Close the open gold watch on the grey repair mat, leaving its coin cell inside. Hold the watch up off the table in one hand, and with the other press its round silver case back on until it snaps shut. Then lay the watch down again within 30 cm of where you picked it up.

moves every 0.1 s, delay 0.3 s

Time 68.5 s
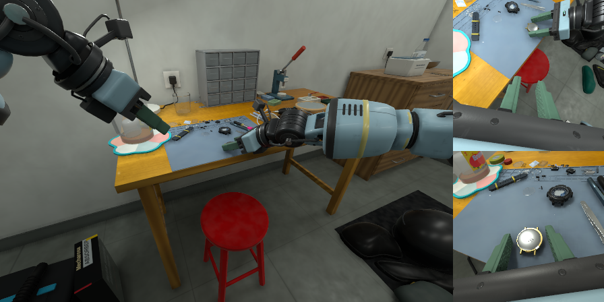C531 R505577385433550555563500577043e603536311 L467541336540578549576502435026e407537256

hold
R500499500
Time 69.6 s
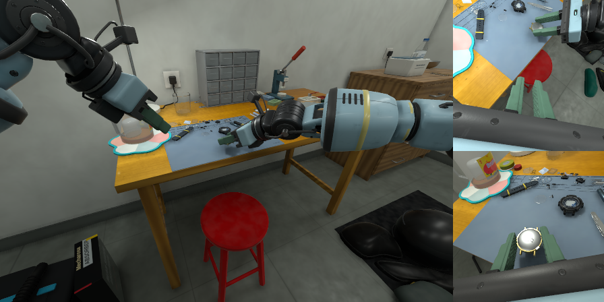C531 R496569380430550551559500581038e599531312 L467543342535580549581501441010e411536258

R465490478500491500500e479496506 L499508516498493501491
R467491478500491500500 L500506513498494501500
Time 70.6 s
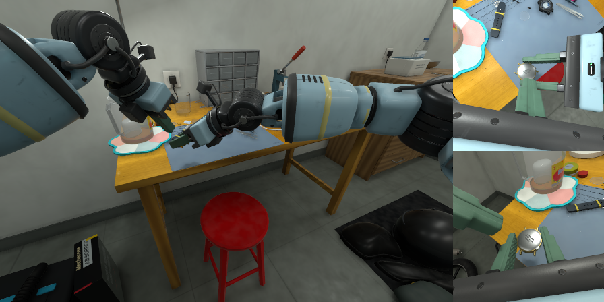C531 R468562362419550531536500593038e583528316 L466550354523584549590500457000e422534263

L503507508
L505512513
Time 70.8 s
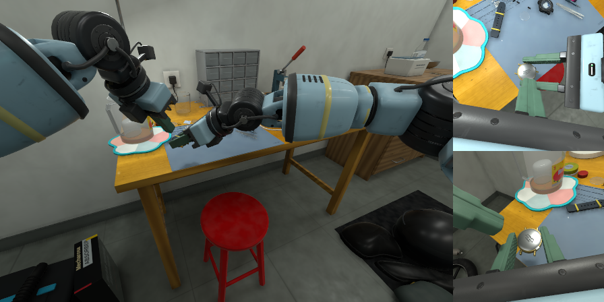C531 R468562362419550531536500593038e583528316 L466550354523584549590500457000e422534263

L505515516
L505515514
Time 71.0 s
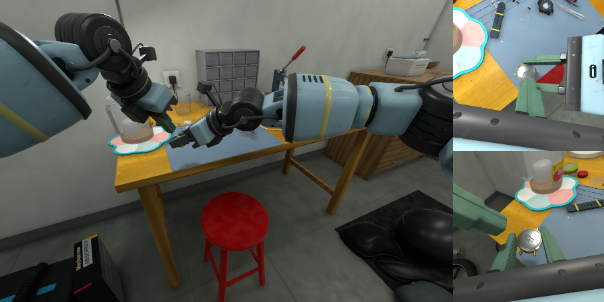C531 R468562362419550532536500593038e583528316 L467551356523584549590500457000e424534264

L504513510
L503511506
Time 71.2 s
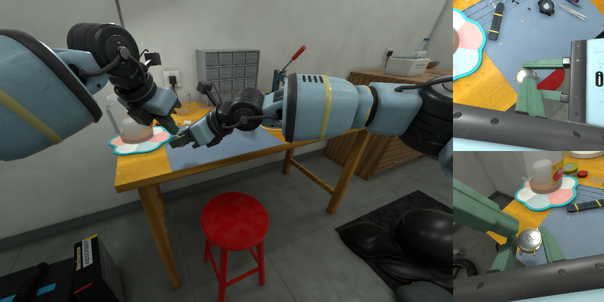C531 R468562362419550532536500593038e583528316 L468555359523584549590500457000e428535265

L501508503
L500506501
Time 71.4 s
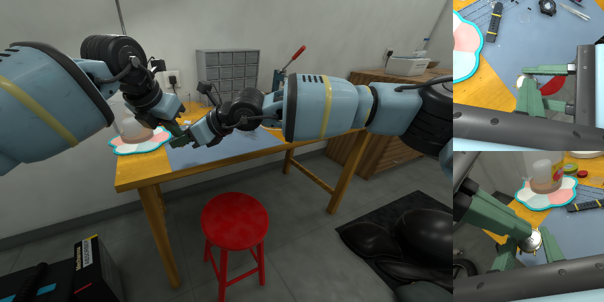C531 R468562362419550532536500593038e583528316 L469558361523584549590500457000e431536266

L500505500
L500506500
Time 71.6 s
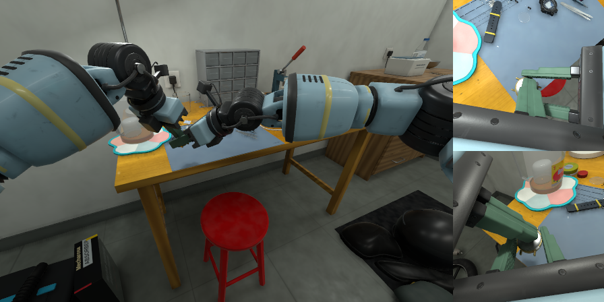C531 R468562362419550532536500593038e583528316 L469559362523584549590500457000e431537266

L500508500
L500509499
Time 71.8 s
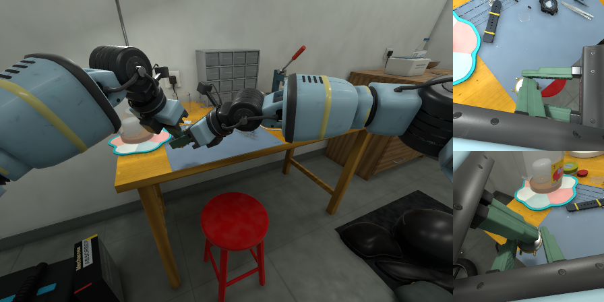C531 R468562362420551531536500593038e583528316 L469560362523584550590500457000e431537266

L500509499
L500509500
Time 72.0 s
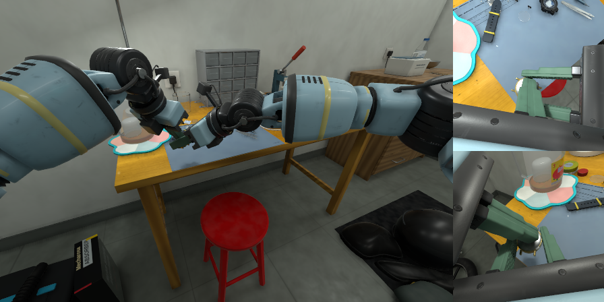C531 R468563362420551531537500593038e583528316 L469561362523584550590500457000e430538266

L500510500
hold
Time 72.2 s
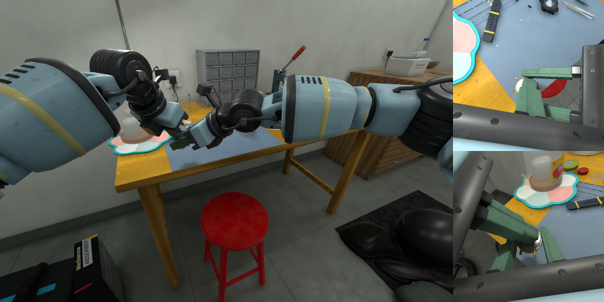C531 R468563362420551531536500593038e583528316 L469561362523583550590501457000e430538266

hold
hold
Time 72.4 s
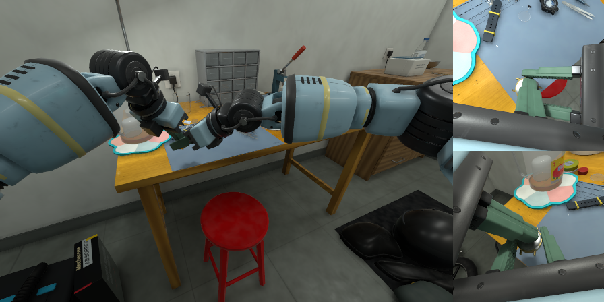C531 R468563362420551531536500593038e583528316 L469561362523583550590501457000e430538266

L501507500
L501505500
L501501500
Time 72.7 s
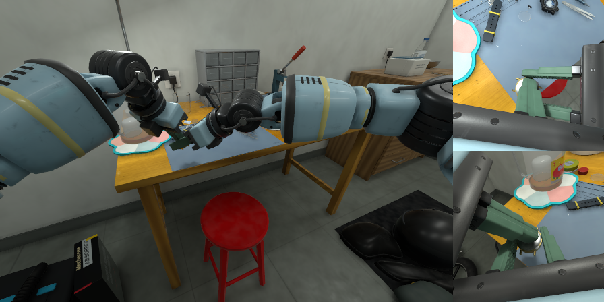C531 R468563362420551531536500593038e583528316 L469561362523583551590501457000e429538266

R500497500 L501497499
R500503500 L500491497
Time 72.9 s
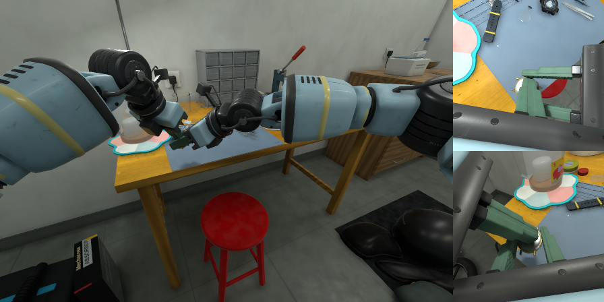C531 R468562362420551531536500593038e583528316 L469560362523583550590501457000e430538266

R501511501 L497485494499499500528
R503521503 L489480489497497500500
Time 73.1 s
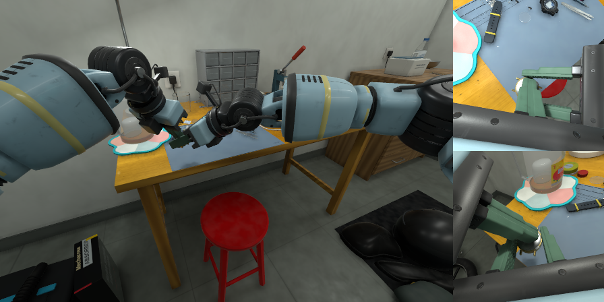C531 R468561362419550532536500593038e583528316 L469559362523584550590501457000e431537266

R503525504 L480479484495496501540
R502526505 L472482481493493503540
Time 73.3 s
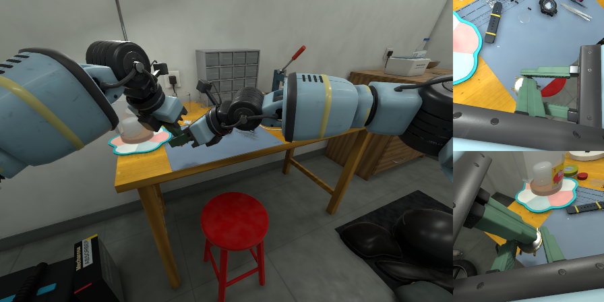C531 R468562362419549532536500593038e583528316 L468556361523584550591500458002e430535266

R502524504e499514503 L467486481491491504540
R502519502 L473491485492492503540
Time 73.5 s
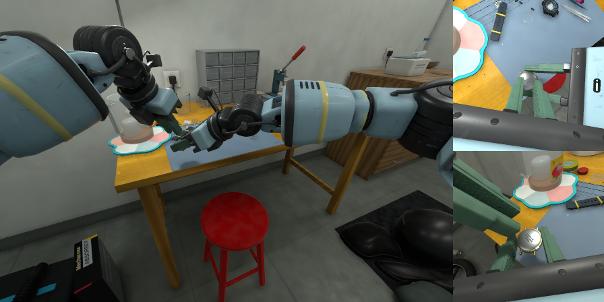C531 R468568363419550532536500593038e583530317 L464551357521586547592499461031e427532265

R501513502 L482495490495494502540
R500508501 L492498495497497501536
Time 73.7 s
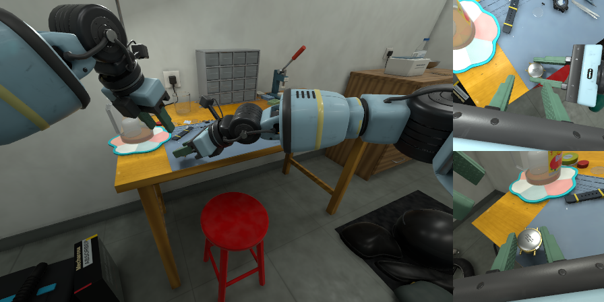C531 R469573364419550531536500593038e583533317 L457548353515589543594500467059e425529263

R500504500 L497499499
hold
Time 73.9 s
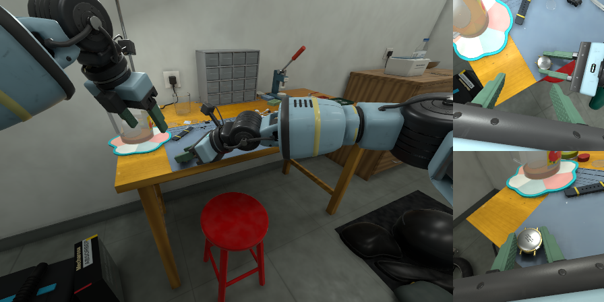C531 R469576365419550532536500593038e583535318 L453547351512591540596500472088e424528262

L500500500
R500501500
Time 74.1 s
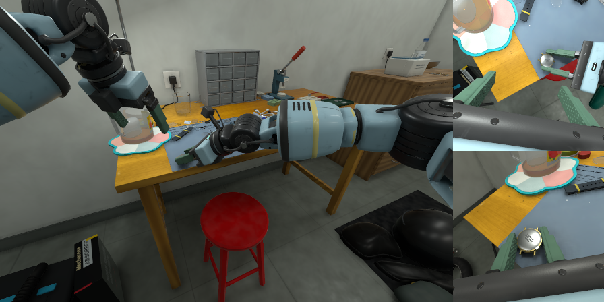C531 R469577365419550532536500593038e583535318 L452547350511591539596500472110e424528262

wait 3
R500501500500500500518
hold
